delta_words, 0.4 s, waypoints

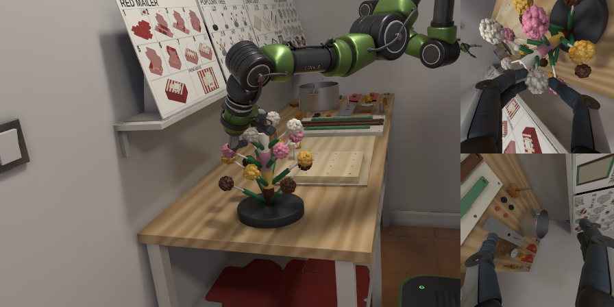R 486 198 1959, -44 51 73, -27 -86 44, 126, tips 0 -75 146, 12 74 147, -12 74 147. L 15 258 1001, 16 57 81, -66 67 -34, 30, tips 0 25 145, 12 -22 146, -12 -23 146. Base. Camera 507, -4 29 96, 99 12 0

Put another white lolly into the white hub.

R right 0i500500500m500500500 L away 1 tipaway 0 open 8t500505500i500495500m500495500 B500500500
